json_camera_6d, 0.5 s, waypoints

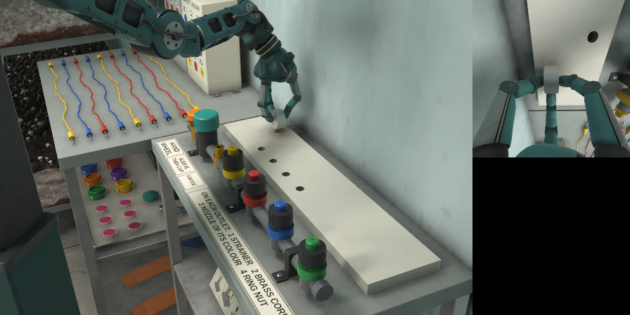R 96 -109 1303, 5 87 48, -99 -3 16, 25, tips 0 -21 153, 18 11 153, -18 10 153. Base. Camera 1468, -5 -87 -48
{"arm": {"position": [0.096, -0.109, 1.303], "rotation": [-0.154, 0.484, -0.861, -0.987, -0.033, 0.158], "gripper": 0.025, "thumb": [0.000, -0.021, 0.153], "index": [0.018, 0.011, 0.153], "middle": [-0.018, 0.010, 0.153]}, "base": [0.000, 0.000, 0.000]}

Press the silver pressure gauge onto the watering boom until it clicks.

{"arm": {"position": [0.096, -0.117, 1.299], "rotation": [-0.163, 0.485, -0.859, -0.985, -0.036, 0.167], "gripper": 0.004, "thumb": [0.000, 0.003, 0.141], "index": [-0.010, -0.006, 0.134], "middle": [0.009, -0.005, 0.136]}, "base": [0.000, 0.000, -0.001]}
